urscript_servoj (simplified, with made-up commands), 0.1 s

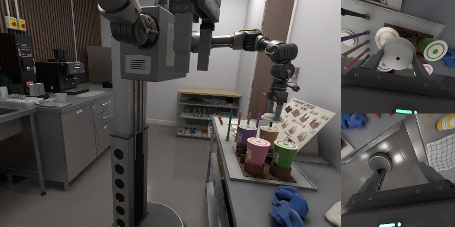R joints -9 125 11 117 -73 30 127, 371 -512 460, 0 0 -100, 0 -100 0, 110. L joints 96 17 -113 80 -71 10 -11, 585 169 238, -1 0 -100, 25 -97 0, 79. Torso joints 899. Base. Camera 462 -822 463, -37 89 -27, 92 39 5
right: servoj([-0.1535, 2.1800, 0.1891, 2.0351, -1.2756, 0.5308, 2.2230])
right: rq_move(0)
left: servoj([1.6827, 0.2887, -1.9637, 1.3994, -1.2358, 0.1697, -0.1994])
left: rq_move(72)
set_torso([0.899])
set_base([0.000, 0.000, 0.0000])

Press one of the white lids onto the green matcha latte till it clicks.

right: servoj([-0.1526, 2.1797, 0.1888, 2.0344, -1.2759, 0.5318, 2.2222])
left: servoj([1.6526, 0.1298, -1.9684, 1.2049, -1.2354, 0.2115, -0.2221])
left: rq_move(94)
set_base([0.000, 0.000, 0.0003])
